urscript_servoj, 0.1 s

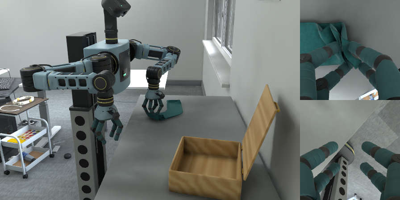R joints 92 143 -89 141 -89 93 -48, 170 -466 141, 0 0 -100, -70 -71 0, 33, tips 19 -25 131, 19 25 131, -19 24 131, -19 -24 131. L joints 79 35 -103 138 -108 82 -29, 242 62 43, -4 -4 -100, -69 -72 6, 7, tips 19 4 131, 19 -20 131, -19 -6 131, -19 22 131. Torso joints 664. Base. Camera 530 -1436 639, -19 93 -32, 98 19 -1
servoj([1.6046, 2.5013, -1.5448, 2.4534, -1.5520, 1.6205, -0.8421]) # right
rq_move(180) # right
set_thumb([0.019, -0.025, 0.131]) # right
set_index([0.019, 0.025, 0.131]) # right
set_middle([-0.019, 0.024, 0.131]) # right
set_ring([-0.019, -0.024, 0.131]) # right
servoj([1.3853, 0.6048, -1.7892, 2.4148, -1.8853, 1.4268, -0.4994]) # left
rq_move(238) # left
set_thumb([0.019, 0.004, 0.131]) # left
set_index([0.019, -0.020, 0.131]) # left
set_middle([-0.019, -0.006, 0.131]) # left
set_ring([-0.019, 0.022, 0.131]) # left
set_torso([0.664])
set_base([0.000, 0.000, 0.0000])

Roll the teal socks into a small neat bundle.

servoj([1.6043, 2.5007, -1.5455, 2.4525, -1.5532, 1.6200, -0.8425]) # right
rq_move(179) # right
set_index([0.019, 0.024, 0.131]) # right
set_middle([-0.019, 0.025, 0.131]) # right
servoj([1.3802, 0.8919, -1.6961, 2.3634, -1.6372, 1.2866, -0.8837]) # left
rq_move(249) # left
set_thumb([0.019, -0.001, 0.130]) # left
set_index([0.019, -0.017, 0.130]) # left
set_middle([-0.019, 0.000, 0.130]) # left
set_ring([-0.019, 0.018, 0.130]) # left
set_base([0.000, 0.000, -0.0003])
